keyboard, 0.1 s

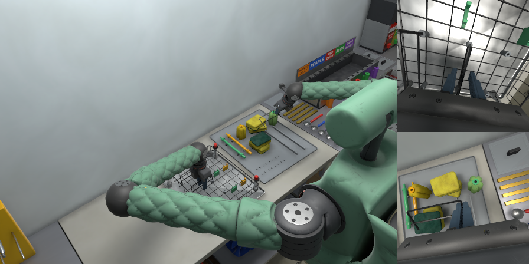R 359 1213 1529, -28 88 37, 81 1 59, 3. L -63 1299 1105, 5 100 -7, 62 -9 -78, 28. Base. Camera 2171, -4 66 75, 100 6 0

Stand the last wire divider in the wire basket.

R> a15 r4 s18 i4 j3 x3
